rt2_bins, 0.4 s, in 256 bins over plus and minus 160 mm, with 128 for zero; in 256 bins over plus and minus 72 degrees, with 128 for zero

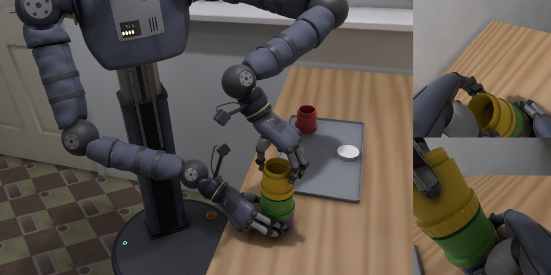R 537 176 22, 13 84 -53, 99 -15 1, 74, tips 16 2 125, 24 90 126, 6 91 125, -10 43 56, -22 42 51. L 540 182 164, 0 -1 -100, -81 -59 0, 60, tips 17 -7 125, 24 -82 125, 6 -82 125, -10 -43 56, -22 -42 51. Base. Camera 1180 -167 792, -78 23 -59, 34 94 -8

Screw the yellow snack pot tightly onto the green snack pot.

0 128 128 128 128 128 128 97 128 128 128 128 128 128 128 128 128 128 128 128 128 128 128 129 127 128 129 128 76 134 128 128 128 128 128 128 128 128 128 128 128 128 128 128 128 128 128 128
